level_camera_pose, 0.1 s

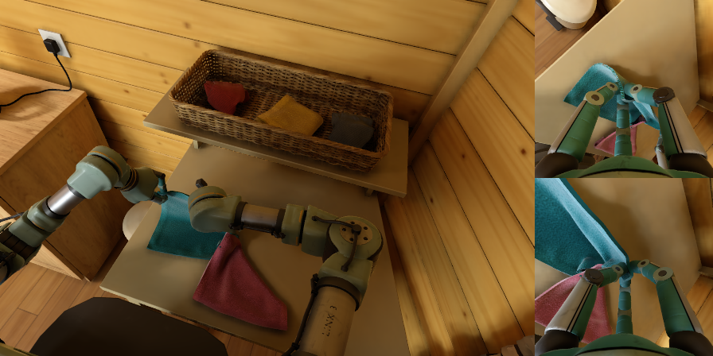R -41 744 447, 15 87 47, 97 -22 10, 3, tips 0 -1 146, 9 11 148, -9 8 146. L -243 744 506, 28 89 36, 31 -43 85, 0, tips 0 8 145, 5 -4 149, -5 -5 149. Base. Camera 874, 6 79 61, 100 -7 0
R490686362515587547597478510003t500500500i500500500m500500500 L439686377528589536531457585000t500500500i500500500m500500500 B500500500

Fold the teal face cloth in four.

R490686362515586548597478510050t500533472i461471457m537476460 L439686377528589536531456584057t500470477i457525451m543527449
